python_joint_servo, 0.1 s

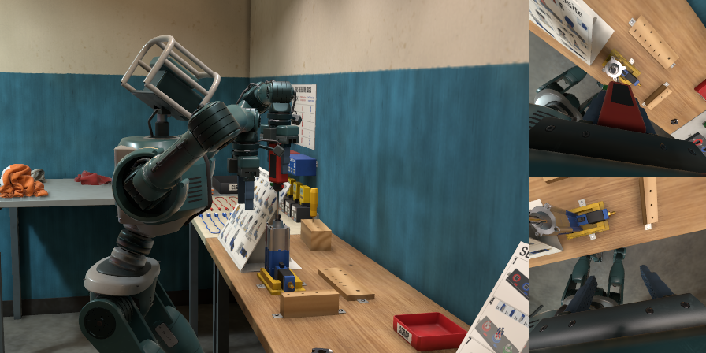R joints 130 42 -95 131 -53 87 -112, 272 -119 259, 0 1 -100, 32 -95 -1, 76. L joints 134 21 -98 100 132 -92 -59, 347 32 328, 0 0 -100, 70 -72 -1, 42. Torso joints 356. Base. Camera 433 -1677 548, -7 99 -14, 100 7 2
right.servo_j([2.277, 0.725, -1.666, 2.279, -0.930, 1.518, -1.951])
right.gripper.move(0.076)
left.servo_j([2.336, 0.363, -1.709, 1.750, 2.300, -1.601, -1.022])
left.gripper.move(0.042)
torso.move(0.356)
base.move(0.000, 0.000, 0.000)

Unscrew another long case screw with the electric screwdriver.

right.servo_j([2.276, 0.727, -1.666, 2.281, -0.931, 1.515, -1.950])
left.servo_j([2.306, 0.367, -1.741, 1.687, 2.262, -1.614, -1.094])
left.gripper.move(0.032)
